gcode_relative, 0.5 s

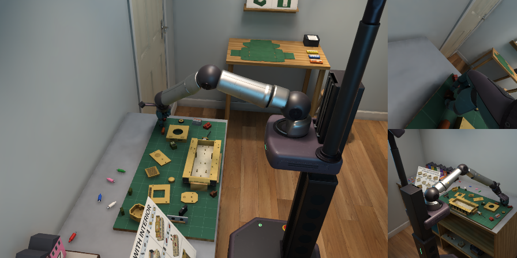R 680 -280 34, 0 0 -100, 25 -97 0, 12, tips 15 28 124, 15 65 126, 6 44 74, -10 40 66, -21 39 60. Base. Camera 291 1112 1010, 12 -81 -58, -99 -15 0

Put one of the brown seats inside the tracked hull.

G91 G1 X0.0 Y0.0 Z0.0 A0.0 B0.0 C0.0 S0.0
M100 (thumb) 1.0 9.6 -2.5
M100 (index) 2.0 -12.2 -3.2
M100 (middle) 0.1 -0.2 -1.7
M100 (ring) 0.1 -0.1 -1.2
M100 (little) -0.1 -0.1 -1.4
